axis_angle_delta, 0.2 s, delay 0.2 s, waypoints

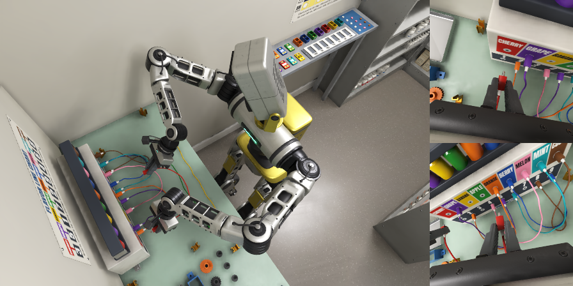R 477 -145 222, 66 1 -75, -18 -97 -17, 14. L 559 54 170, 42 0 -91, 0 -100 0, 14. Base. Camera 561 346 1277, -31 -37 -88, -83 56 5

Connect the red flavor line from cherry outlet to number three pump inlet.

right position: 0.0 0.0 0.0; gripper: 0.0
left position: 3.3 0.1 -2.2; rotation: -0.17 -0.75 -0.64 0.4; gripper: 0.0
base: 0.0 0.0 0.0
